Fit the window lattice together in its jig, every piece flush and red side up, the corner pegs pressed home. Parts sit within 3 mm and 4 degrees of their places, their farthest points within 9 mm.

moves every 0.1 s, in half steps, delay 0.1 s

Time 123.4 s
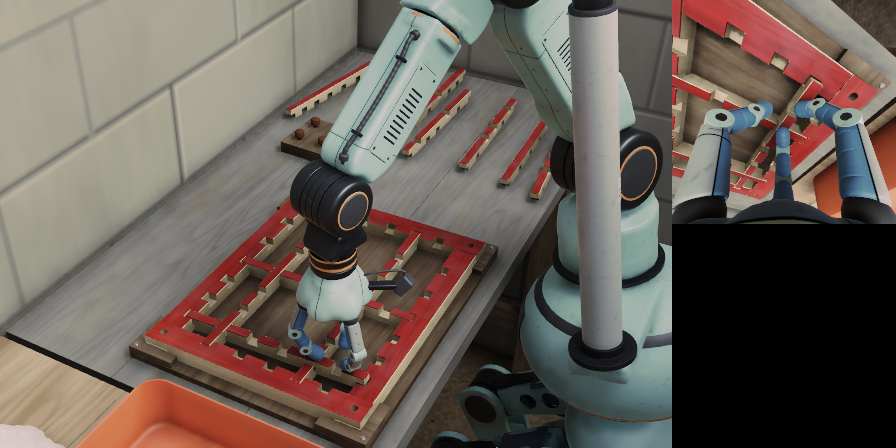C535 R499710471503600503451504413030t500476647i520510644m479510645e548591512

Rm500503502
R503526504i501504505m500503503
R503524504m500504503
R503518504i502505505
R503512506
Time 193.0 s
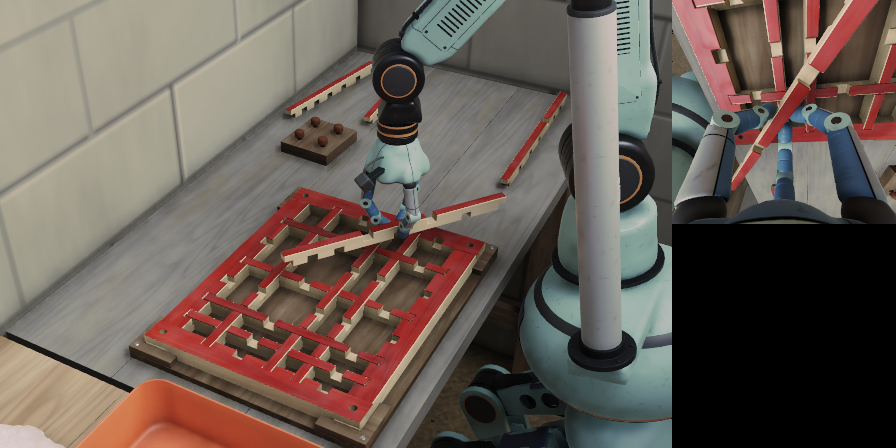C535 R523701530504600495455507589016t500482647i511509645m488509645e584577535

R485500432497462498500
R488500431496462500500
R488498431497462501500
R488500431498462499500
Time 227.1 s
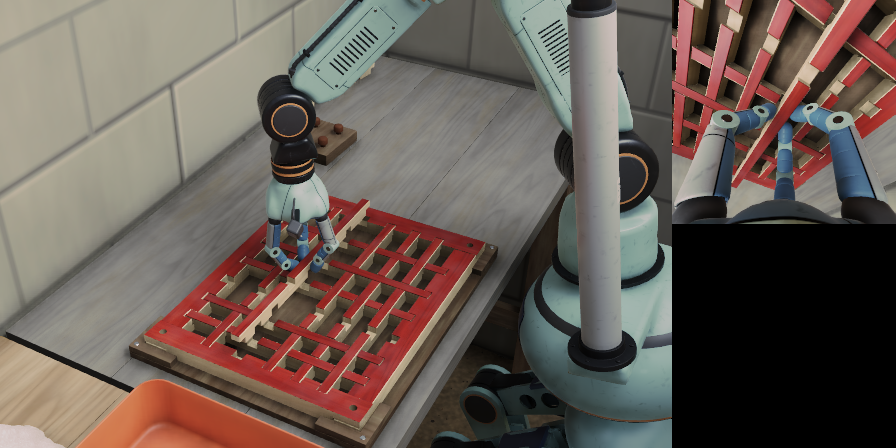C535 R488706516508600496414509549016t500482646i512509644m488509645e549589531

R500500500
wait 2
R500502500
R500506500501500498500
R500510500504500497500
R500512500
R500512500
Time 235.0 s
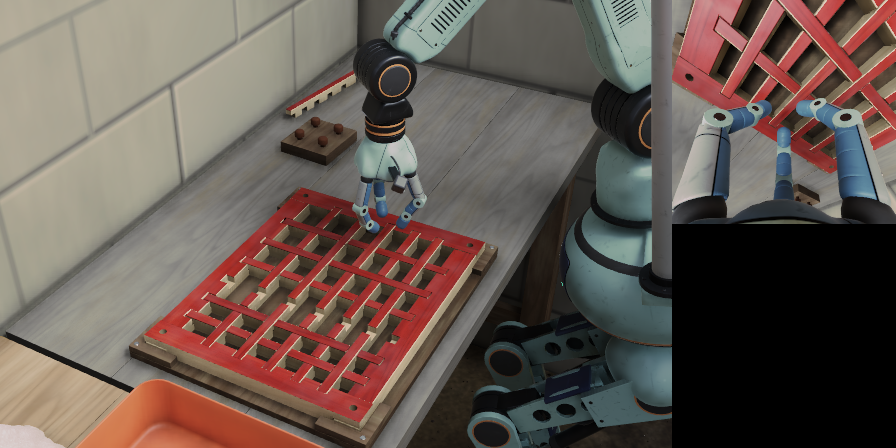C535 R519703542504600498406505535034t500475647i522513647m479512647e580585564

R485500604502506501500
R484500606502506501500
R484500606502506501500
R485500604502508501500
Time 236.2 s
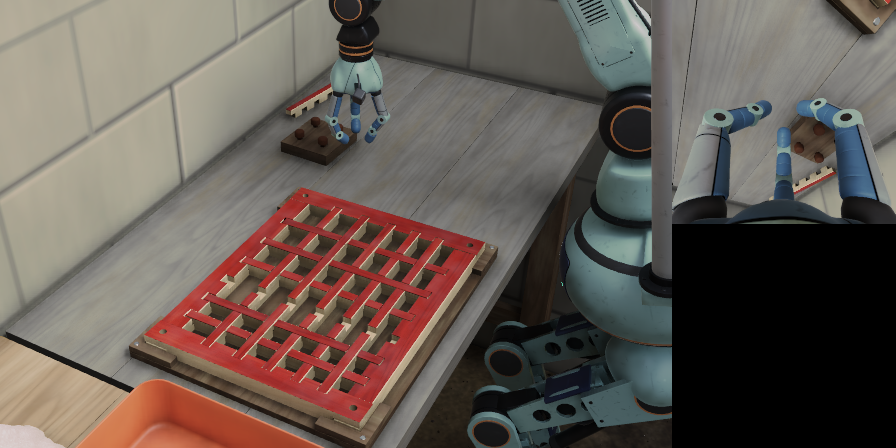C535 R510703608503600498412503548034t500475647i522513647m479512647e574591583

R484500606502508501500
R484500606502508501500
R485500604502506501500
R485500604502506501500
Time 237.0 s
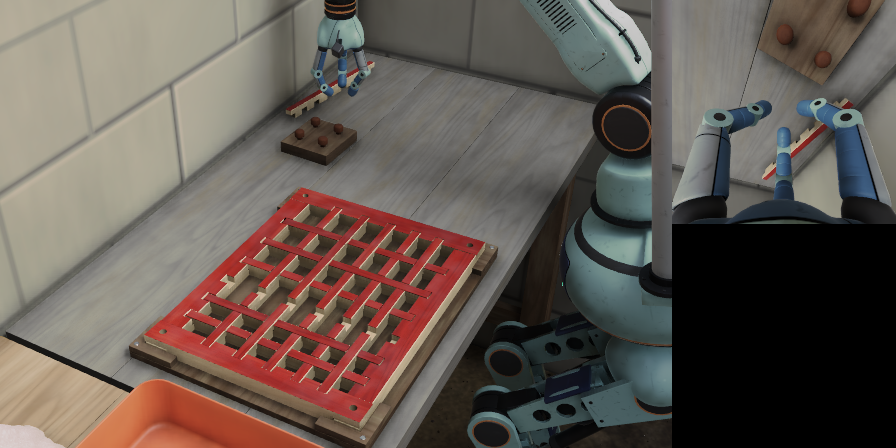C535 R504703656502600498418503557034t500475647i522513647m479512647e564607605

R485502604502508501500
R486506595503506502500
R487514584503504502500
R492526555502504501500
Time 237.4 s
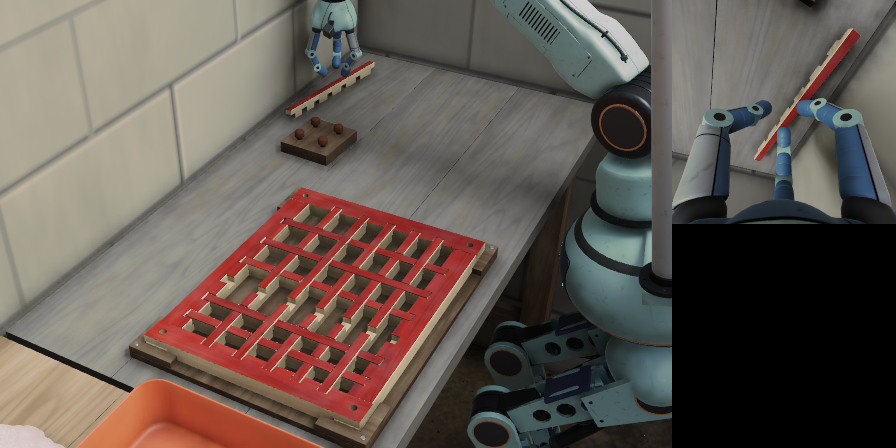C535 R501703676502600498421502561034t500475647i522513647m479512647e560623619

R496534528
R497526510
R497514501
R498508499
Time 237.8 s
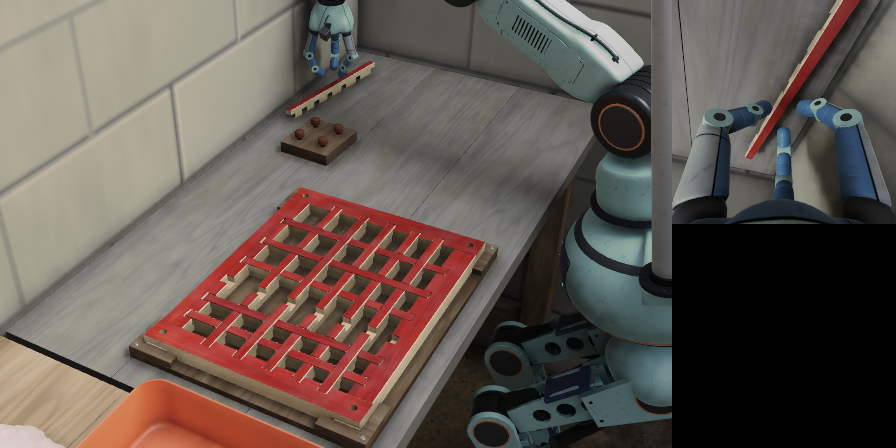C535 R500709686501600499422502563034t500475647i522513647m479512647e558634624

hold
R500502500
hold
hold
R498512499
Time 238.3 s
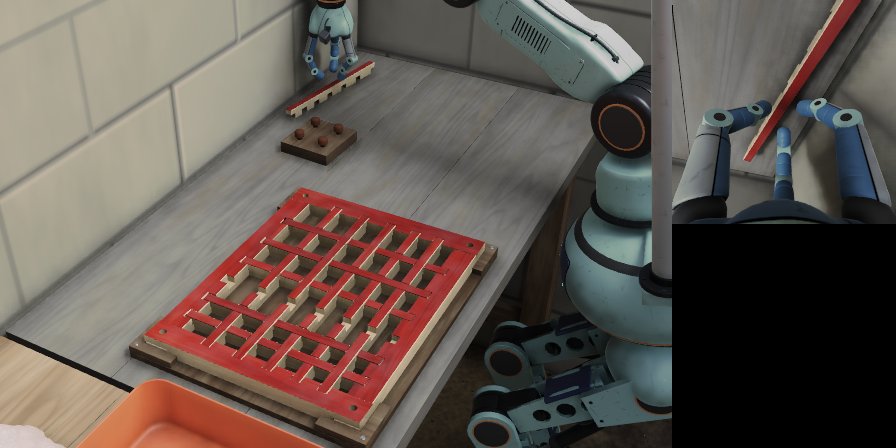C535 R500711687501600499422501563034t500475647i522513647m479512647e558634624

R496524500
R496528500
R497524501
R500522500
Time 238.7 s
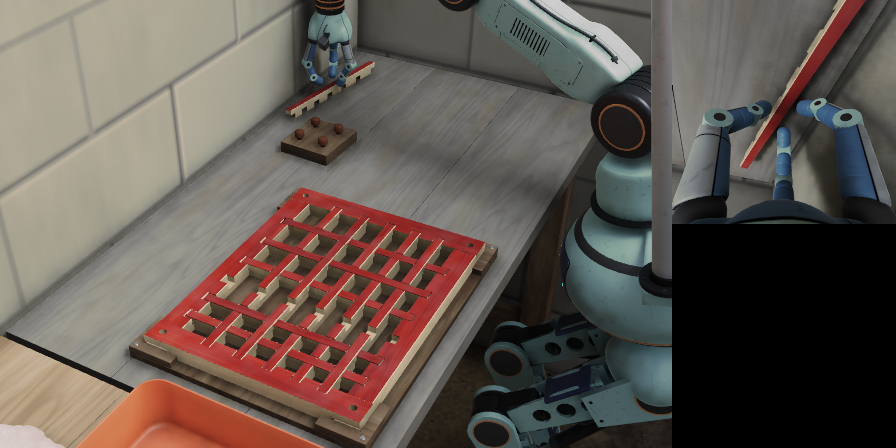C535 R499715686501600499422502563034t500475647i522513647m479512647e557636625

R500518500
R500510500
hold
hold
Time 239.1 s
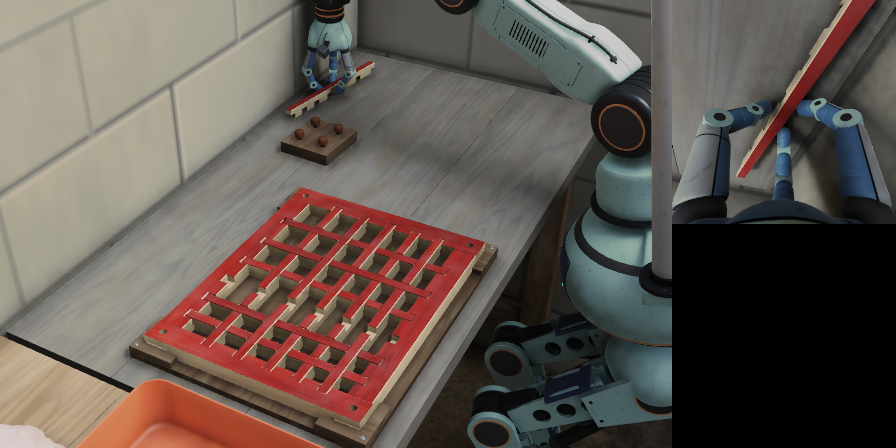C535 R499718686501600499422502563034t500475647i522513647m479512647e557637625

Rt500506500i495497500m506497500
Rt500512500i490494500m510494500
Rt500509500i492495500m508496500
Rt500503499i495497498m505497498
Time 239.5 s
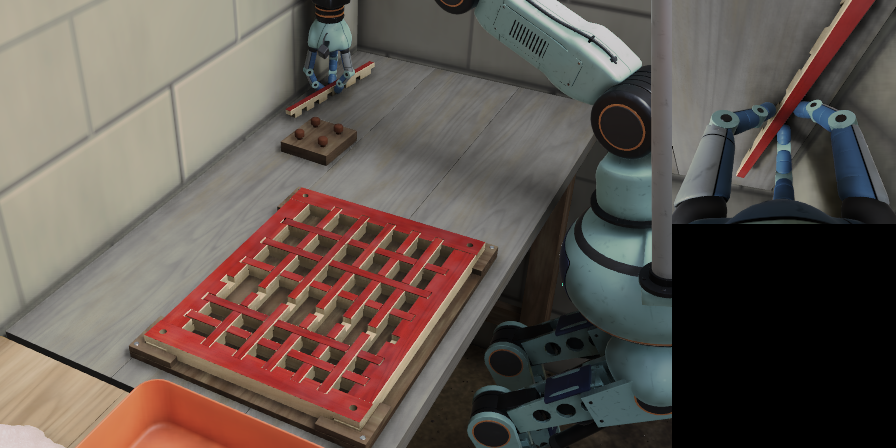C535 R499718686501600499422501563025t500481647i518511647m483510647e557637625

Rt500505496i493495495m508494494
Rm507494495
Rt500509496i492495496m508494496
Rt500509497m507495497
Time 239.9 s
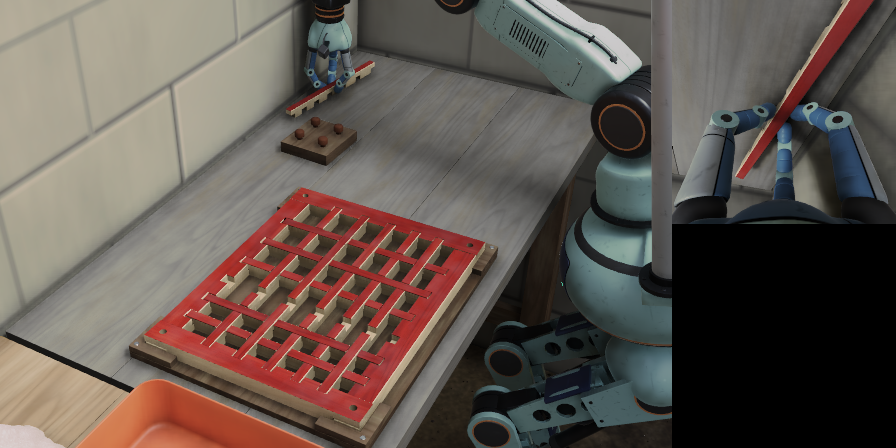C535 R499718686501600499422501563017t500481646i513509645m487508645e557637625

hold
hold
hold
R500472500
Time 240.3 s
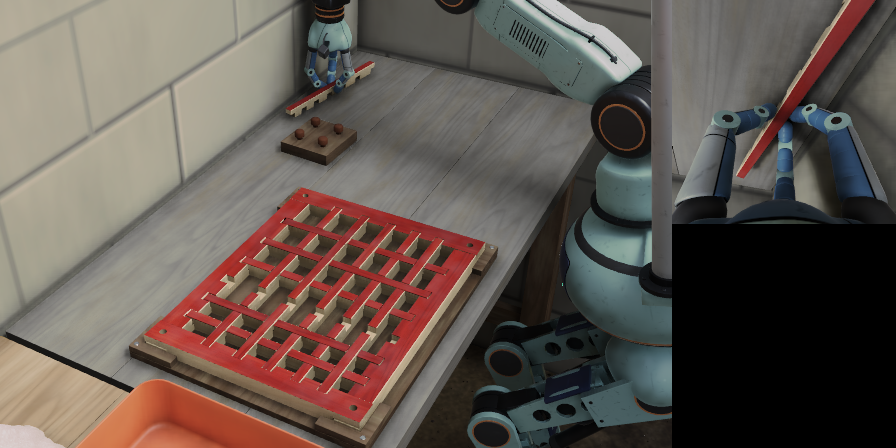C535 R499718686501600499422501563015t500482647i511509645m489509645e557637625

R499440497
R500420479499496502500
R498422458500490500500
R497446427500480500500
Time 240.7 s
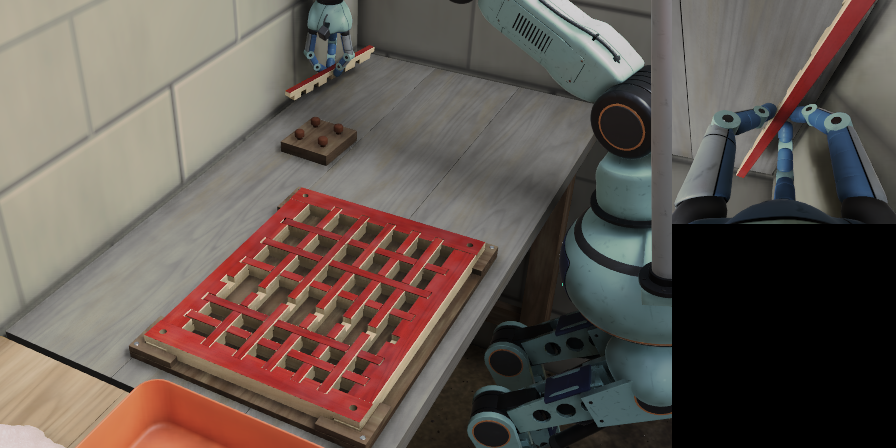C535 R499706684500600499421501561015t500482647i511509645m489509645e558632623

R496478401498474499500
R495494387499470497500
R494500389499470497500
R494500389498470499500
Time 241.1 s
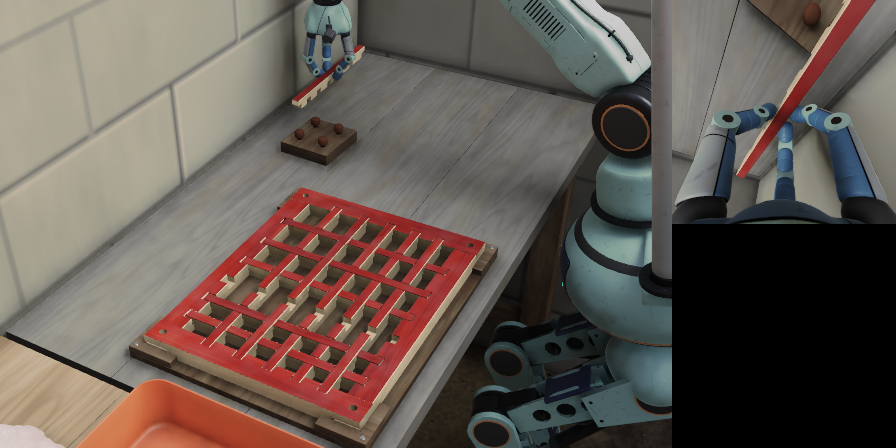C535 R498701662501600500410502544015t500482647i511509645m489509645e560615610

R495500390498472499500
R495500390498470499500
R494500389498470499500
R494500389499470497500
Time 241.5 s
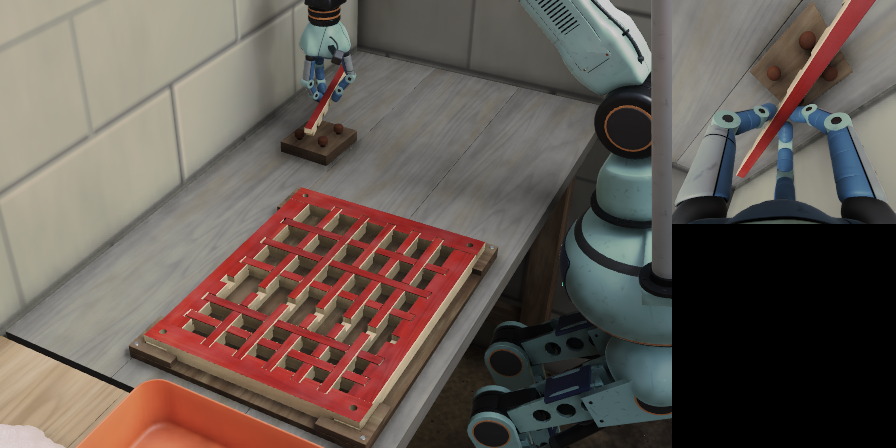C535 R497701638502600499403502523015t500482647i511509645m489509645e563604598

R495500390499472497500
R495500390498472499500
R495498390498470499500
R494498389498470499500
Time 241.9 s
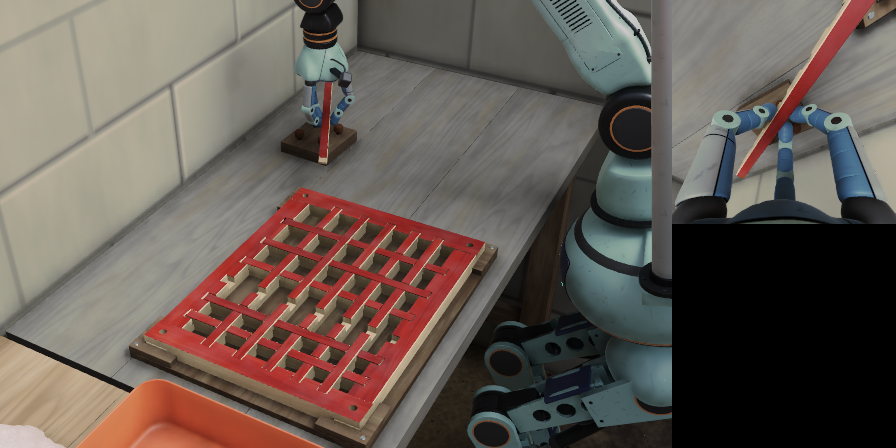C535 R495701614503600500400503501015t500482647i511509645m489509645e565598587

R494500389498470499500
R494500389498470499500
R495500387499470497500
R495500390501472498500
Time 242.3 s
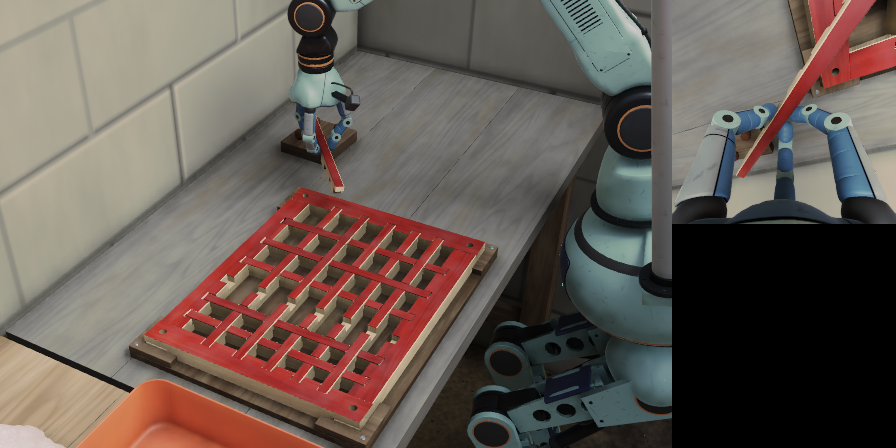C535 R494701590504600501402504478015t500482647i511509645m489509645e566595578

R495500390500472500500
R495500390498470499500
R495500390498470499500
R494500389498472499500
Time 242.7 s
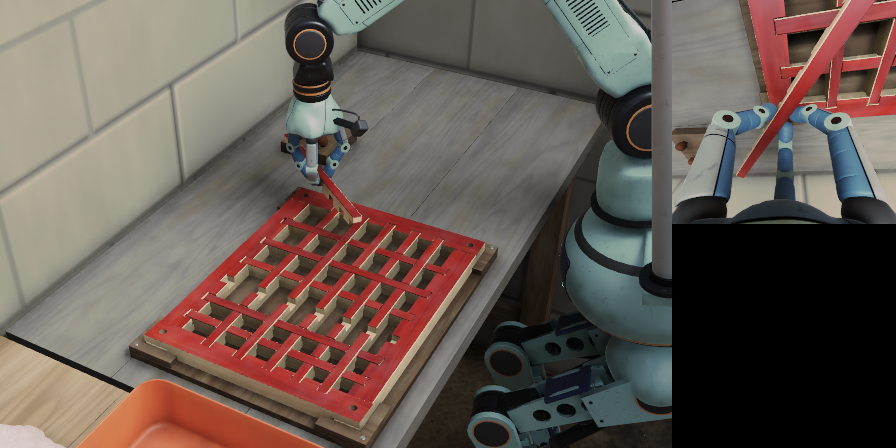C535 R492701569505600502409505460015t500482647i511509645m489509645e565595569

R494500389498472499500
R495500390498470499500
R495500390500470500500
R495500390500470500500
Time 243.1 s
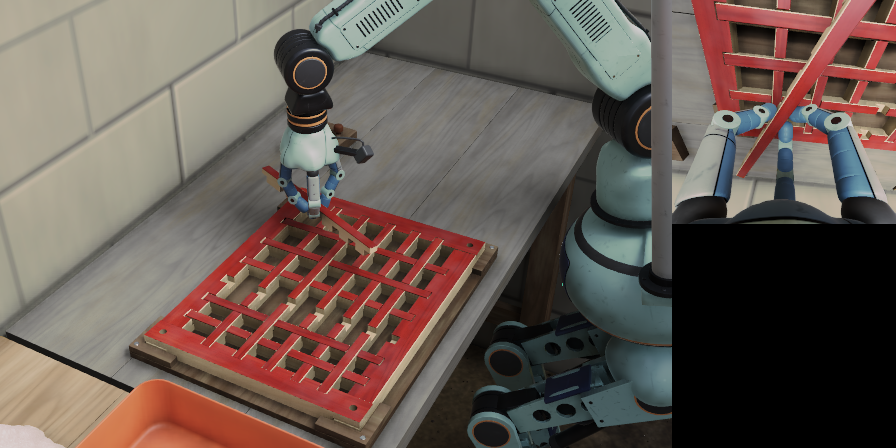C535 R491701541505600503421506439015t500482647i511509645m489509645e563596561

R494500389500470500500
R495500390498470499500
R495500390499472497500
R494502396500474500500
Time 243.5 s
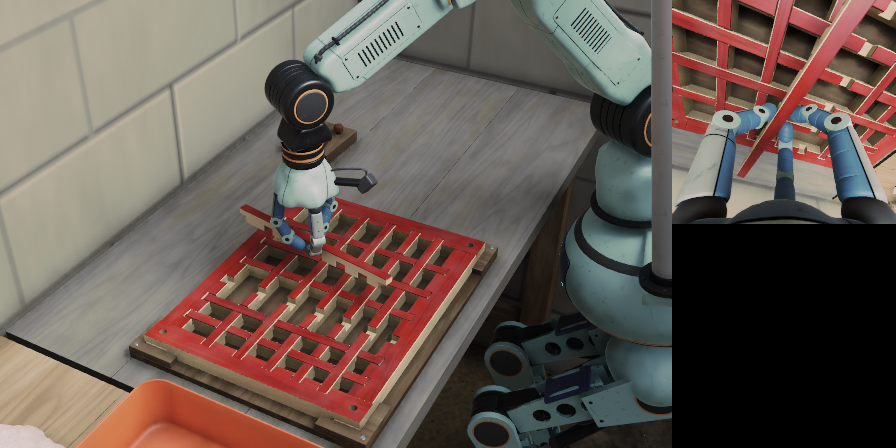C535 R489701517504600505437507423015t500482647i511509645m489509645e559601550

R494506408500476500500
R499516433500482500500
R499526461500490500500
R498522483
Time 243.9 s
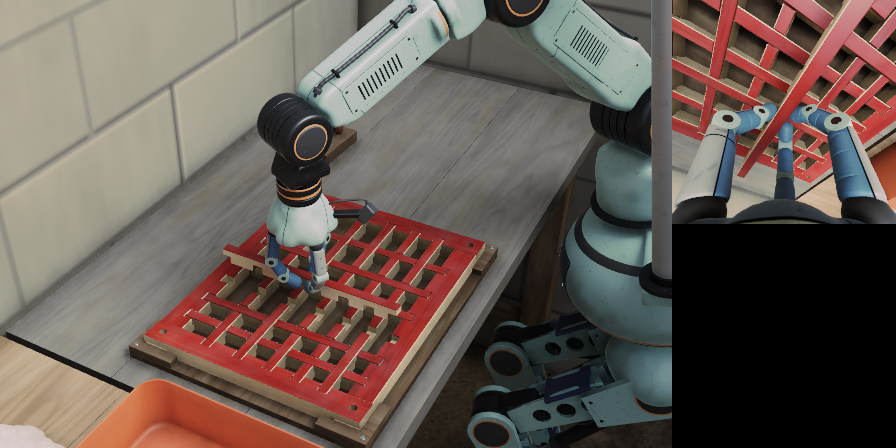C535 R488703500504600507450508414015t500482647i511509645m489509645e555608539

R498514495497498501500
R500508500
hold
hold
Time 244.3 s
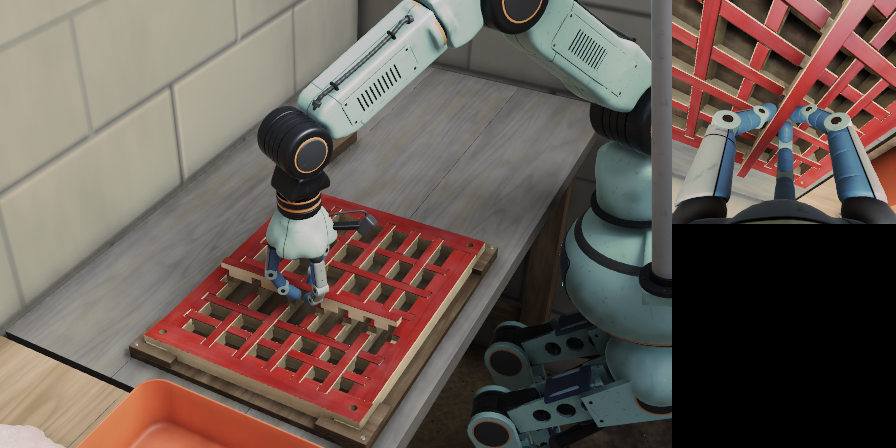C535 R488706499504600506451507413015t500482647i511509645m489509645e554610538

R500500500
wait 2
R500502500
R500508500502500501500
R499512502
R499512502502500501500
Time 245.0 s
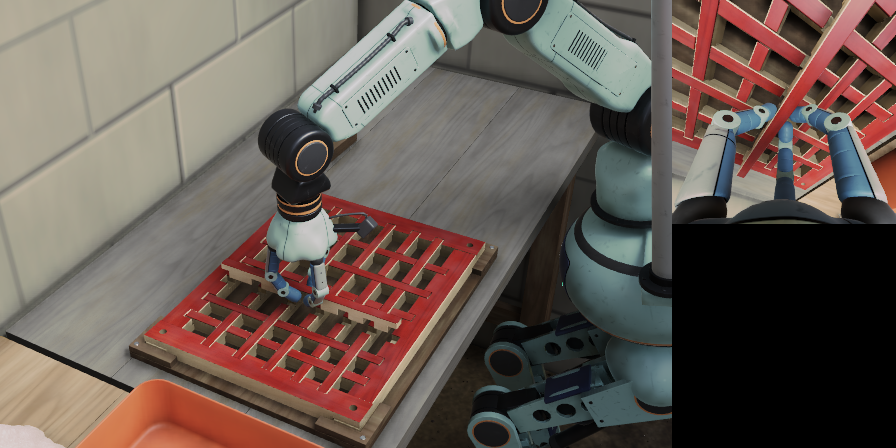C535 R488707499503600506451507413015t500482647i511509645m489509645e554610538

R500510500
R500510500
R500510500
R500510500
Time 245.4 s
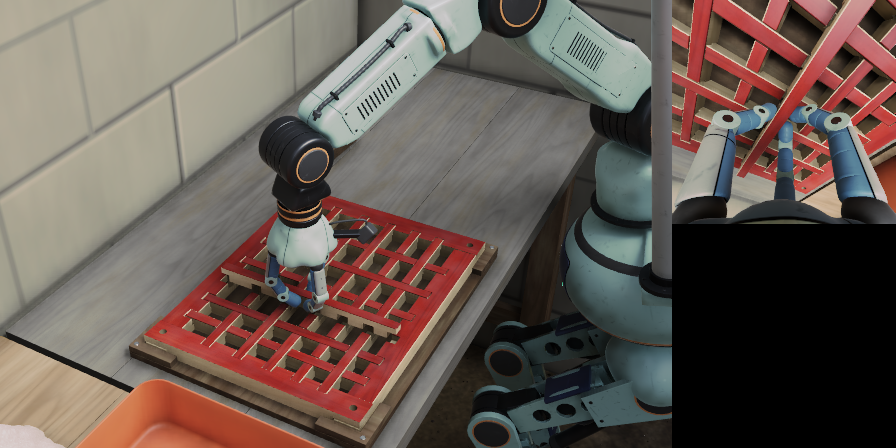C535 R488710499503600507451507413015t500482647i511509645m489509645e553611537

R500508500
R500508500
hold
hold
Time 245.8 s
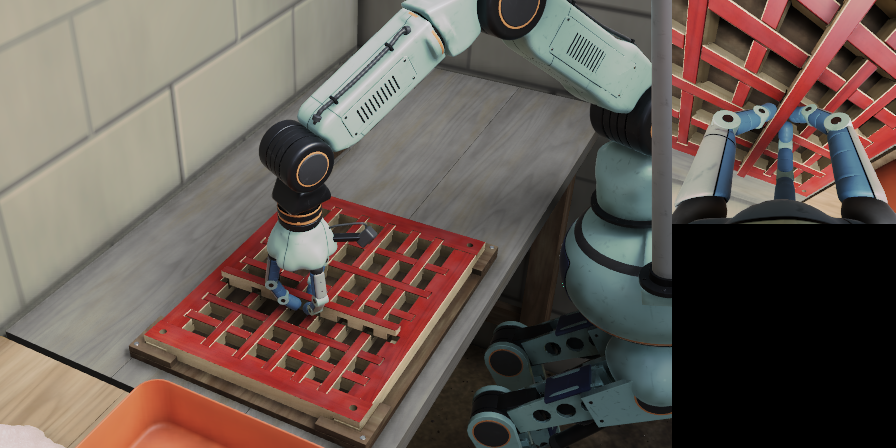C535 R488711499503600507451507413014t500482647i511509644m489509645e553611537

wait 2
R500500500500502500500
hold
R498502499
hold
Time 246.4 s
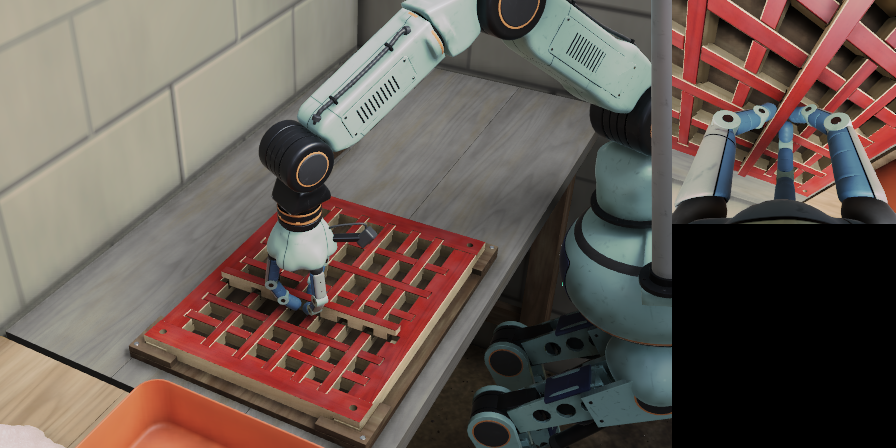C535 R488711499503600507450507414014t500482647i510509644m490509645e553611537

R500504500
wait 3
R500502500
hold
hold
R500500500
R500496500
hold
R501502498
R501504498
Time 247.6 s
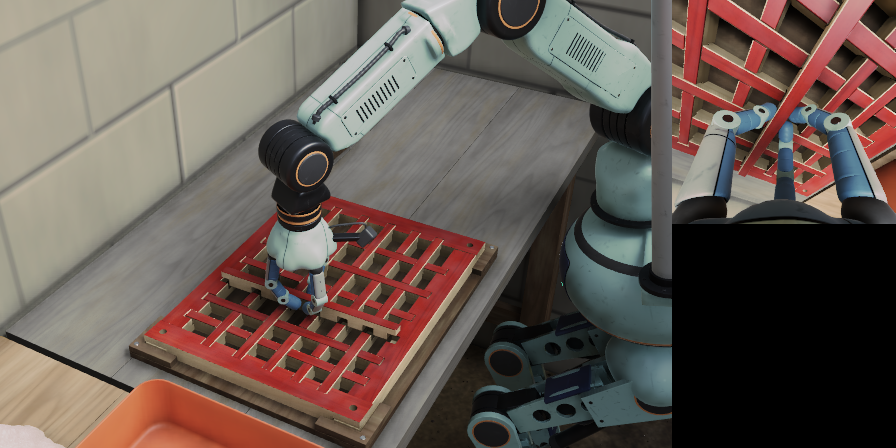C535 R488711499503600507450507414014t500482647i510509644m490509645e553611537

R498504499
R497504501
R498502499500502500500
R500500500
hold
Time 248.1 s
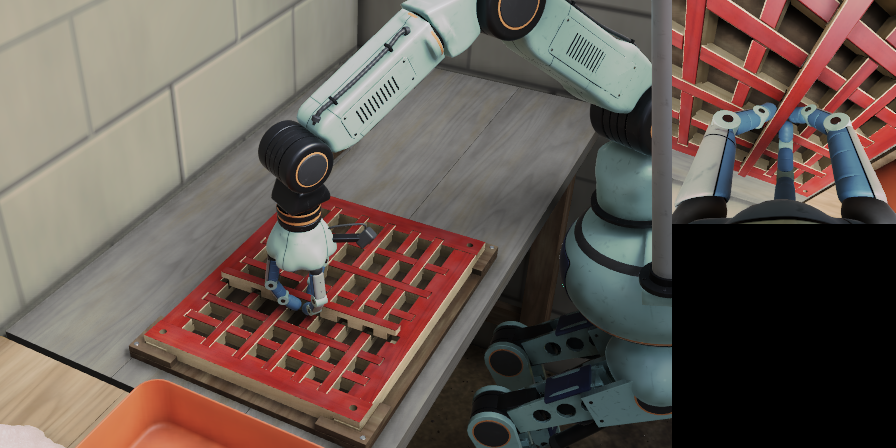C535 R488711499503600507450507414014t500482647i510508644m490509645e553612537

hold
Ri497495499m503494498
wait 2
Rt500504499i499498499m502497499
Rt500501500i500500499m501500500
Rt500498500i502501500m498501500
Rt500496500i504502500m496502500
Rt500494499i507503500m492503500
Rt500496499i508503501m491503501
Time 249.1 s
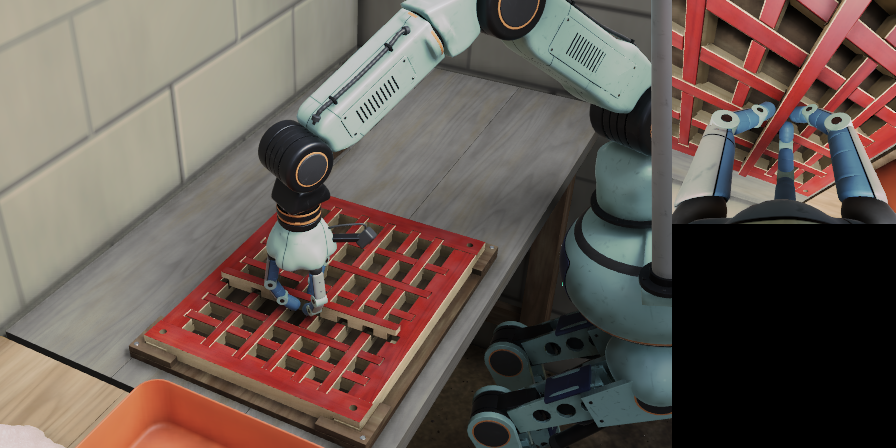C535 R488711499503600507449507414018t500479647i512510645m489510645e553611537

Rt500499499i506502501m493501501
hold
R500498500i502500501
R499494497
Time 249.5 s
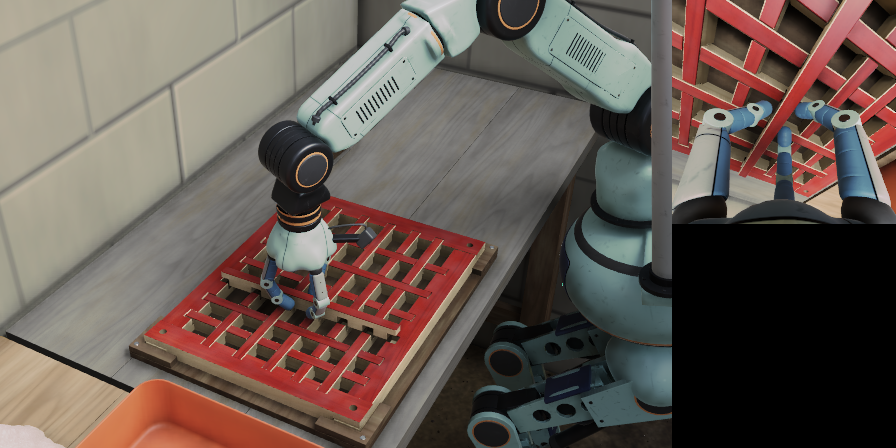C535 R488711499503600507449507414030t500476646i519512646m481512646e553611537

R499488497
R500482500
R502480505498498499500
R506480510497498501500
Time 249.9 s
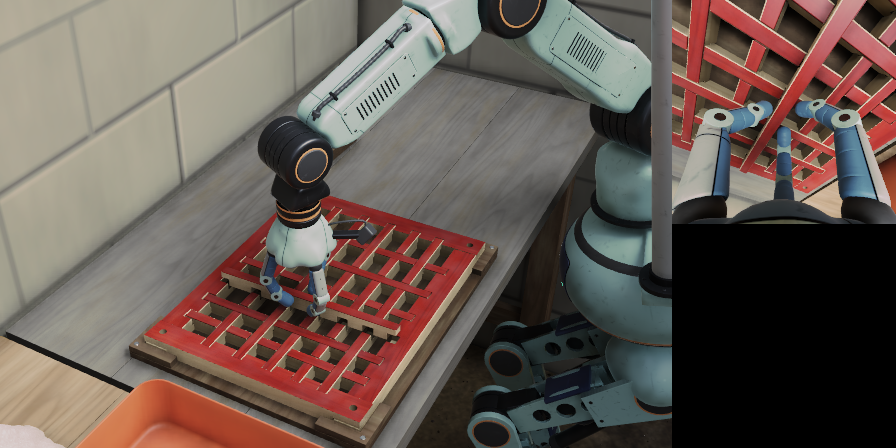C535 R488709499503600507449507414031t500476646i520512646m480512646e553611537

R509486517497498501500
R512494520
R509502517498500499500
hold
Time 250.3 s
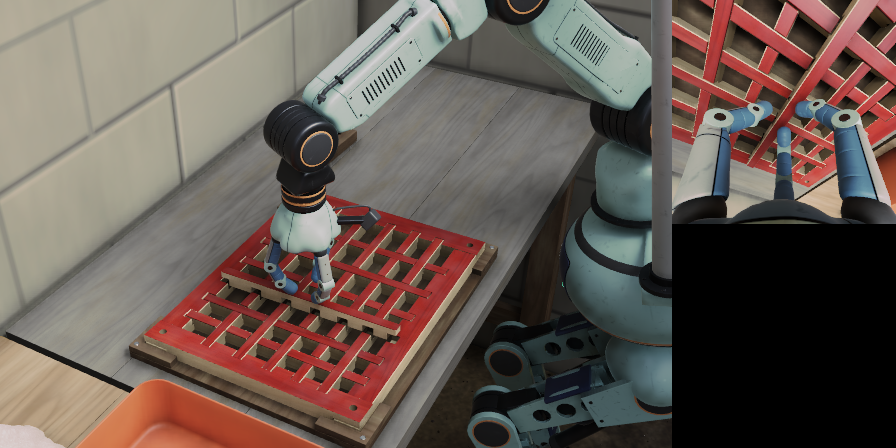C535 R490706502503600505451506413031t500476646i520512646m480512646e556607540

hold
hold
R501500503
R503500506
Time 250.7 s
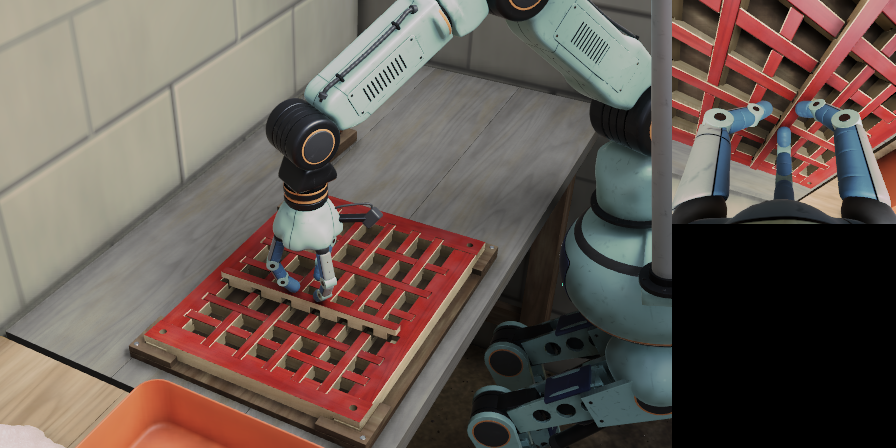C535 R490706503503600504451505413031t500476646i520512646m480512646e556606541

R502508505498500499500
R501516503
R500518500
R500522500i501500501
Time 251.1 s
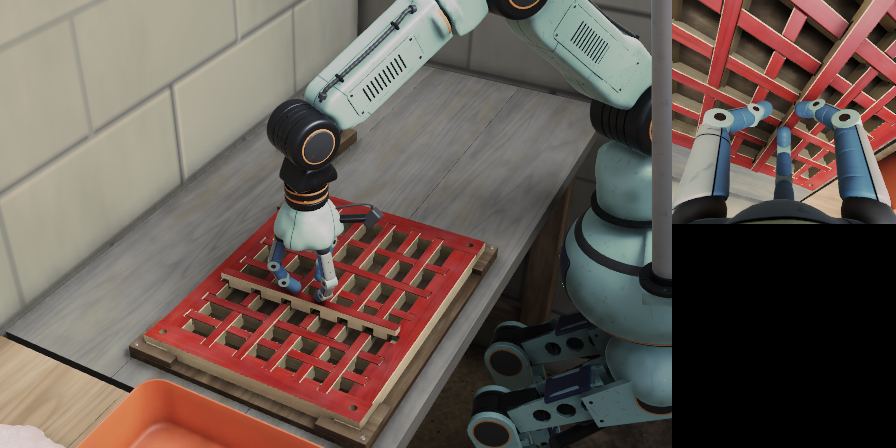C535 R490707504503600503451504413031t500476646i520512646m480511646e556606542

R500526500m500501501
R500526500
R502528501i501502502
R502532501i501503502
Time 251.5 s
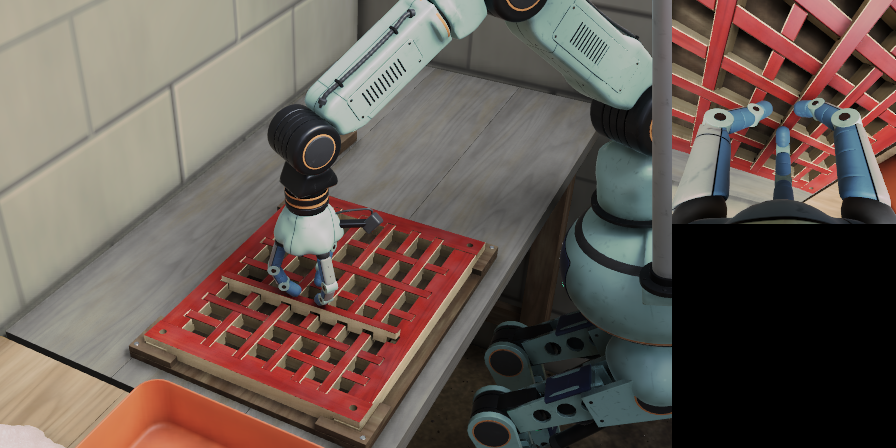C535 R490709503503600503451504413030t500476646i520510645m480510646e555607541

R502532501504500497500m499504502
Ri501504503
Ri501505504m499505503
hold
R502530501i501506504m499506503
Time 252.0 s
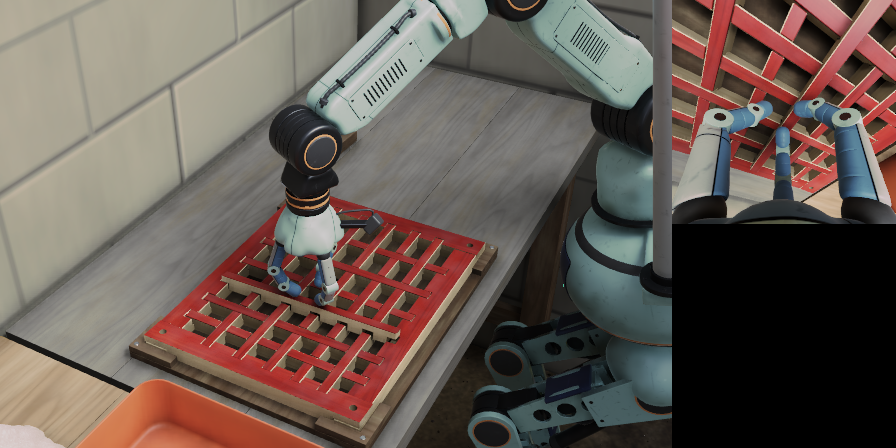C535 R490709503502600502450503413030t500476646i520510645m480510645e555607541

R498504499502500501500i501503502
R500482500499500502500m499503502
R506476494i501501501m499501501
R513482489i500498499m500498499
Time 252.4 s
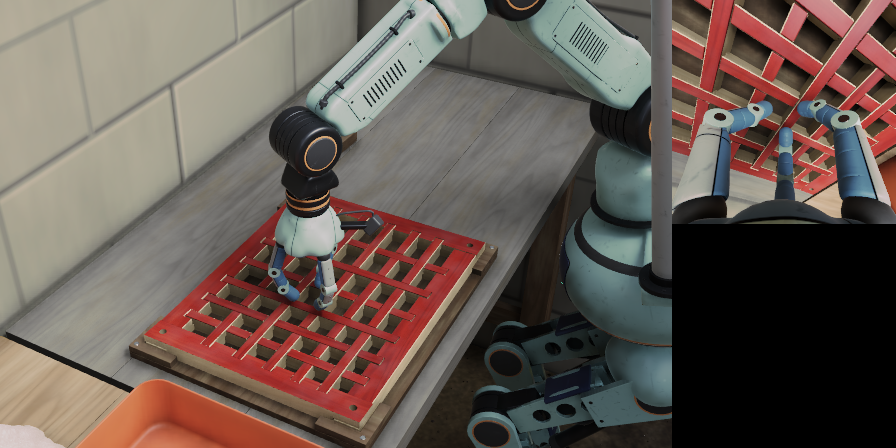C535 R490709503502600502450503413034t500476646i521514648m479515648e555607542

R520492481m501497498
R527496476
R537500470503500499500i500499499
R543500464
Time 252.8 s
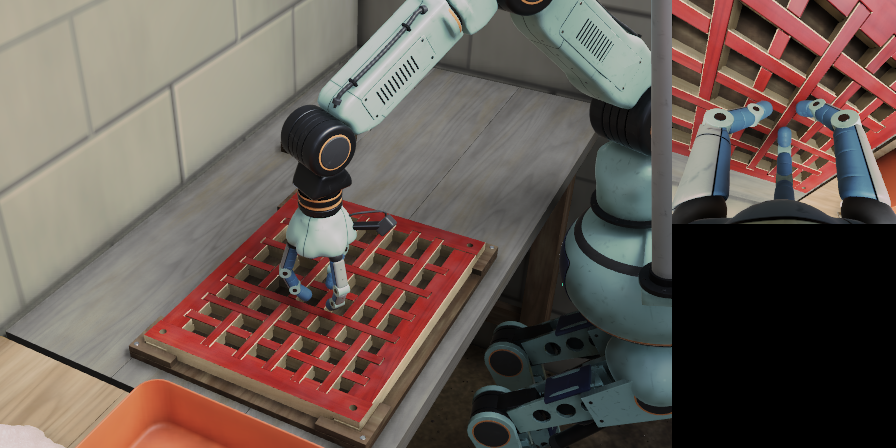C535 R495707499502600503450503413032t500476646i521512647m480512646e558604541

R544502463501500498500
R543500464501500498500
R541500468
R534500471
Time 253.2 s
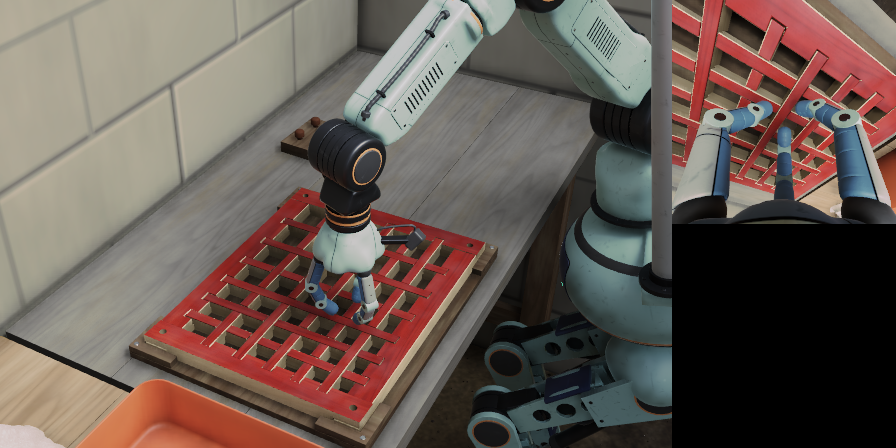C535 R505707491503600504450505413032t500476646i521512647m480512646e562602537

R526502478
R519502483501500498500
R510510490
R504520497
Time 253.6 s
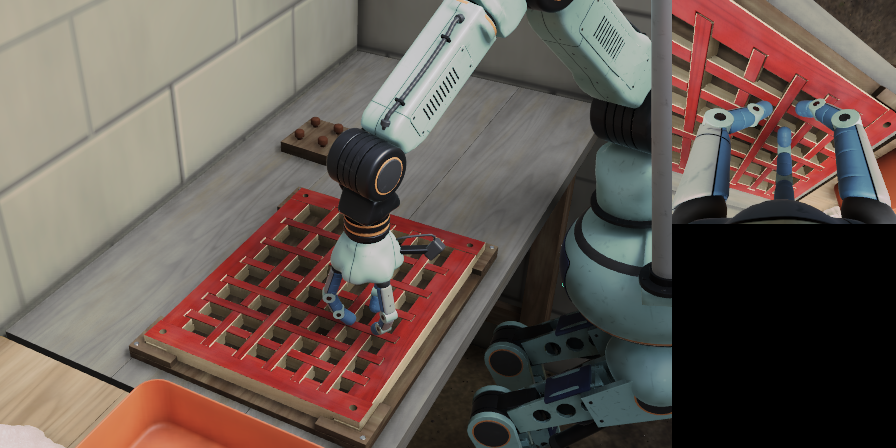C535 R510708487503600505450506413032t500476646i521512647m480512646e564602535

R500520500
R500514500
R500508500
hold
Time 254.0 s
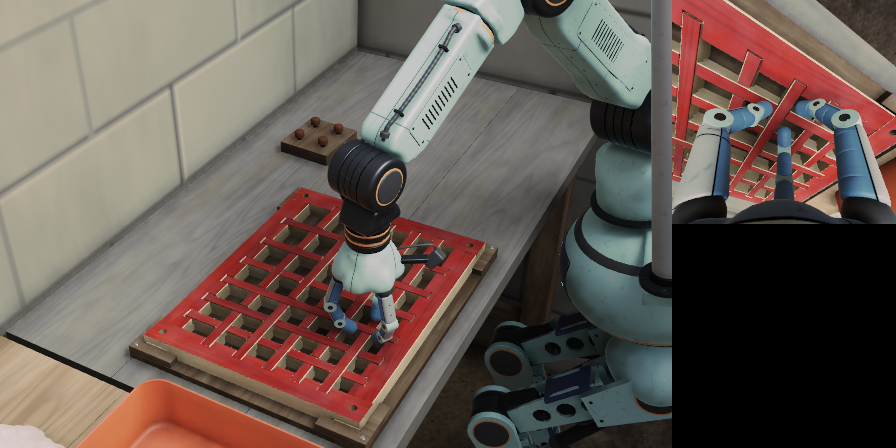C535 R510711486503600505450506413032t500476646i521512647m480512646e563603534

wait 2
Rt500504500i496498500m503497500
hold
Rt500504500i496498500m503498500
Rt500504500i496498500m504498500
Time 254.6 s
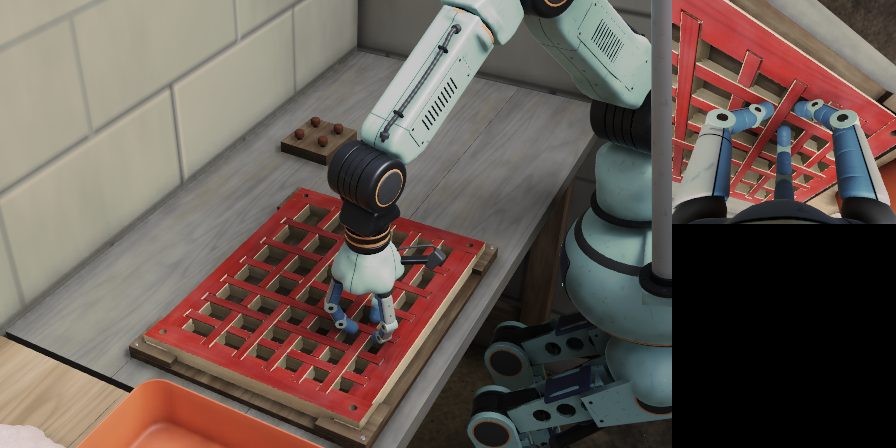C535 R510712486503600505450506413028t500478646i519511647m481511646e563603534

Rt500503499i496498498m504498498
Rt500506497i492495496m508496496
Rt500506497i492495496m508495496
Rt500504499
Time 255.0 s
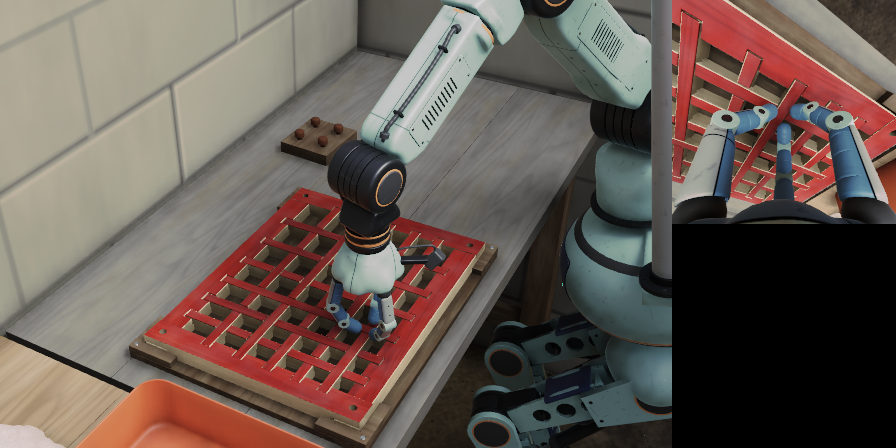C535 R510712486503600505450506413016t500484645i513508645m487508645e563603534

Rt500497503i504502503m496502503
Rt500497502i502501502m497502502
Rt500497502i506503503m495503503
Rm497502502
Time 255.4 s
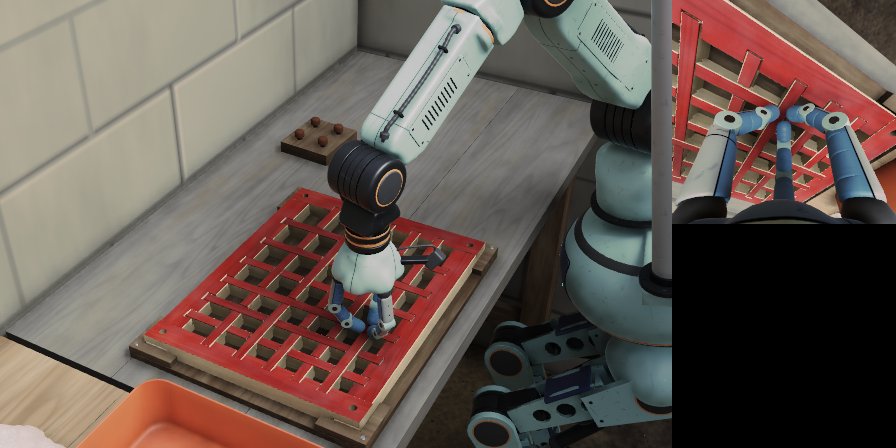C535 R510712486503600505450506413010t500485645i510506644m489506644e563603534

hold
Ri502502501
hold
Ri502502501m498501501
hold
Ri502501502
Ri500500501m497502502
Ri499499500
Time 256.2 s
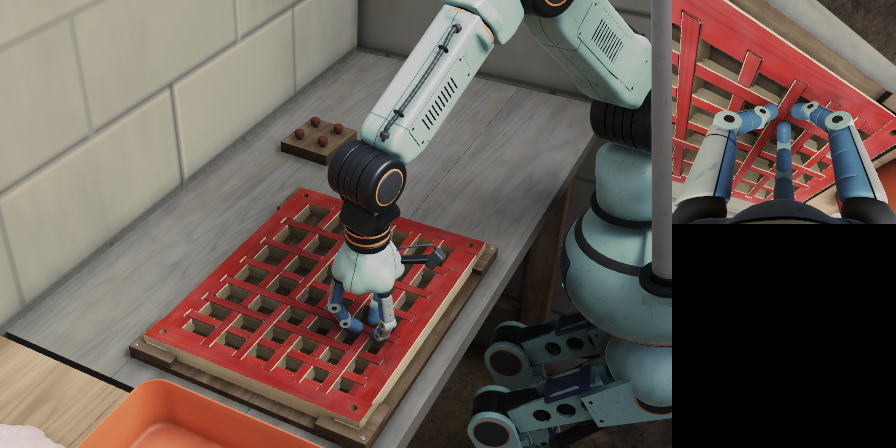C535 R510711486503600505450506413017t500483647i515509647m487508646e563603534

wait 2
Rt500493500i506503499m490506501
Ri507504499m488507501
Rm489507501
Ri502501500m498501500
R500498500m502499499
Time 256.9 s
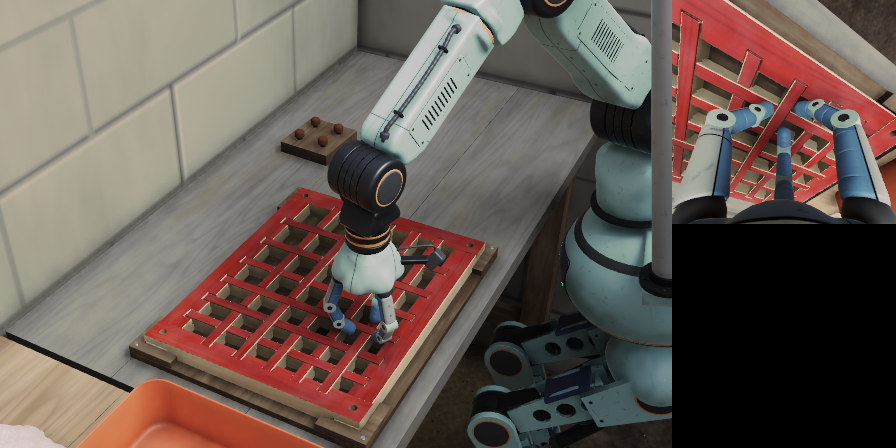C535 R510712486503600505450506413033t500477646i521512646m477513647e563603534

R500494500t500499500m503498499
R500488500
R500482500
R494482506m501499500
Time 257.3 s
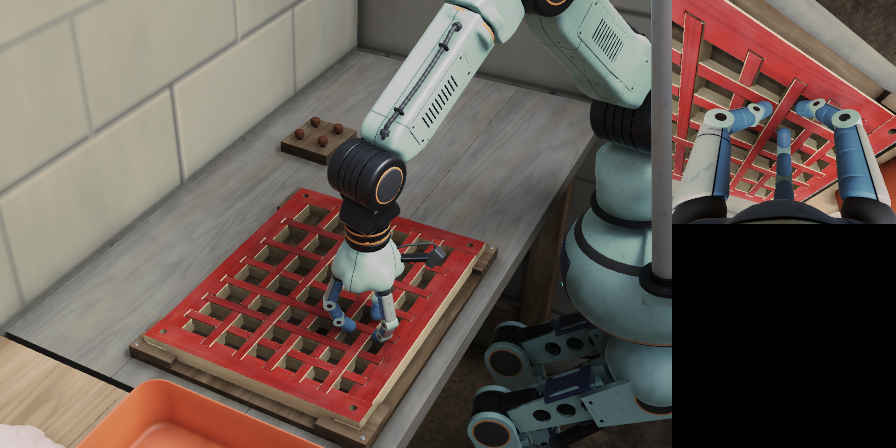C535 R510710486503600505450506413032t500476647i521512646m478512646e563603534

R485486519
R477492528
R476498530
R478502527
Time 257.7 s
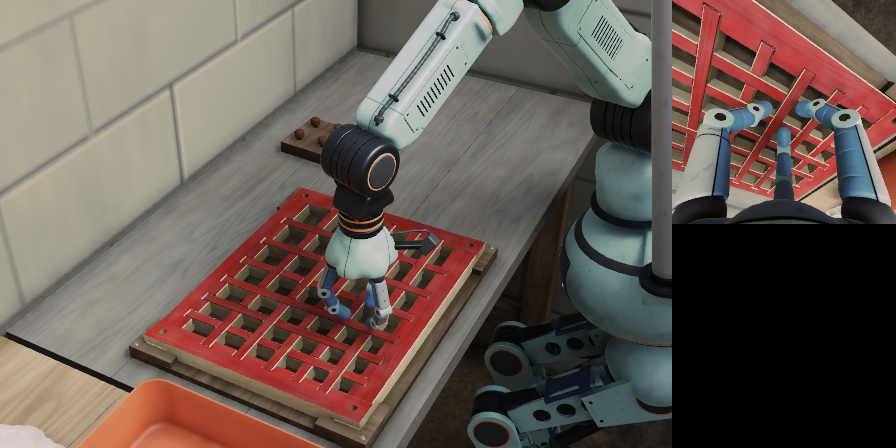C535 R507707490503600505450506413032t500476647i521512646m479512646e563602537

R480502523
R487500515
R496502507
hold
